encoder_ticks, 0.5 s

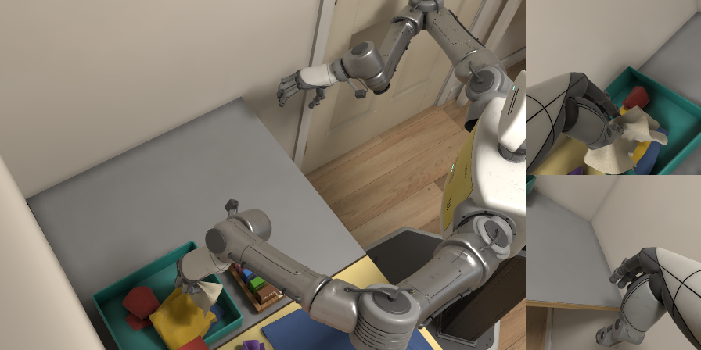R joints 47 70 -54 142 27 -67 70, 571 -183 118, 29 10 -95, 90 31 31, 75, tips 11 5 134, 25 96 136, 6 97 135, -11 97 131. L joints 115 79 -118 91 -99 61 -107, 665 419 176, 0 0 -100, -81 -58 0, 1, tips 18 -46 132, 25 -63 135, 6 -63 135, -11 -59 131. Torso joints 577. Base. Camera 452 919 1504, 9 -52 -85, -96 -26 6
2582,2848,1438,3663,2359,1290,2843,75,11,5,134,25,96,136,6,97,135,-11,97,131,3357,2945,706,3086,922,2745,829,1,18,-46,132,25,-63,135,6,-63,135,-11,-59,131,577,0,0,2048

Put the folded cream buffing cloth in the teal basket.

2582,2847,1438,3663,2359,1290,2843,75,11,5,133,25,97,136,6,96,135,-11,98,131,3341,2939,709,3090,942,2745,829,0,19,-60,126,23,-53,131,6,-58,133,-11,-59,131,577,0,0,2048
